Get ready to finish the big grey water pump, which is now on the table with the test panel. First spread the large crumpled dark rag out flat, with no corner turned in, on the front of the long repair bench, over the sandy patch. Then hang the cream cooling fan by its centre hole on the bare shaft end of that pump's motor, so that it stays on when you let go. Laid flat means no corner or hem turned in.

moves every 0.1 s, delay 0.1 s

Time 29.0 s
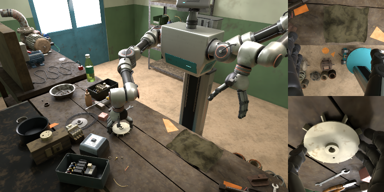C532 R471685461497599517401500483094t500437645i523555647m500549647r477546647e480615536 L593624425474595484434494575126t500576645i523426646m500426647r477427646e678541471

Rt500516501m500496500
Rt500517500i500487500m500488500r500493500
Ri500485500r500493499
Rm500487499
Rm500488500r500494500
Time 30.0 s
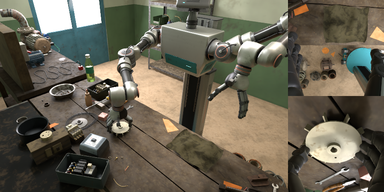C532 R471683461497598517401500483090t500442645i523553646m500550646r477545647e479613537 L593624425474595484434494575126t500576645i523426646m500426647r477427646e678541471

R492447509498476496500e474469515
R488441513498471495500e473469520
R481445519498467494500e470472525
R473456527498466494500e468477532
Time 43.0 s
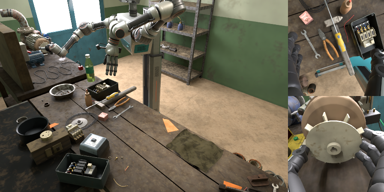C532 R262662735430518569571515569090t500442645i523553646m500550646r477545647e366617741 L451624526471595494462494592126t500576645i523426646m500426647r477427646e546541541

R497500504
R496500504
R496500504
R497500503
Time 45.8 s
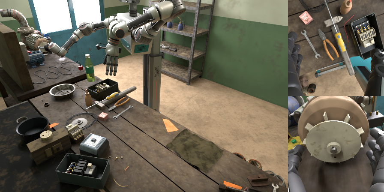C532 R259662738430518569571515569119t500431645i523567647m500568647r477568647e366618741 L451624526471595494462494592126t500576645i523426646m500426647r477427646e546541541

R516483488
R514472494
R510460499
R509455501
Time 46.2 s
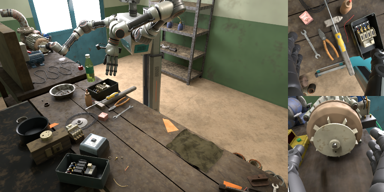C532 R266655733429518569571515569119t500431645i523567647m500568647r477568647e366612746 L451624526471595494462494592126t500576645i523426646m500426647r477427646e546541541

R509455502
R509458502
R508463501501501500500
R505472501e503483506
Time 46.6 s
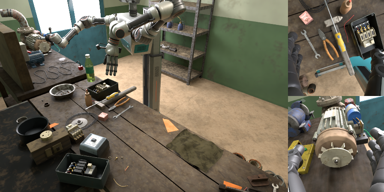C532 R270635734429518569571515569119t500431645i523567647m500568647r477568647e367602754 L451624526471595494462494592126t500576645i523426646m500426647r477427646e546541541

R503482501e501488503
R502491500
hold
hold
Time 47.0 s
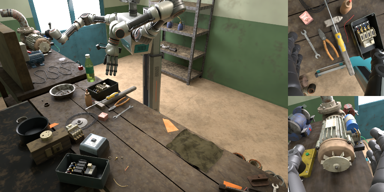C532 R272627734430518569571514569119t500431645i523567647m500568647r477568647e367598756 L451624526471595494462494592126t500576645i523426646m500426647r477427646e546541541

hold
hold
hold
hold
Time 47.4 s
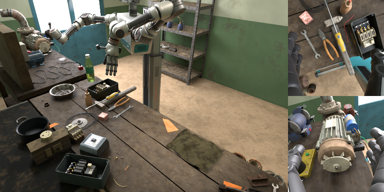C532 R272627734430518569571514568119t500431645i523567647m500568647r477568647e367598755 L451624526471595494462494592126t500576645i523426646m500426647r477427646e546541541

hold
hold
hold
hold
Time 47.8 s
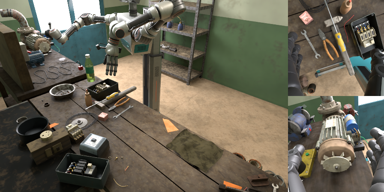C532 R272627734430518569571514568119t500431645i523567647m500568647r477568647e367598755 L451624526471595494462494592126t500576645i523426646m500426647r477427646e546541541

done
